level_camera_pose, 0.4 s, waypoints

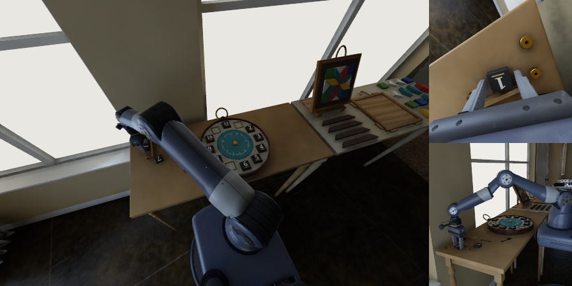R -380 715 496, 0 100 -1, -8 1 100, 53. Base. Camera 734, 0 81 58, 100 0 0
R405679374500600499492501600053 B500500500

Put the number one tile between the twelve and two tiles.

R405679374500600499492501600000
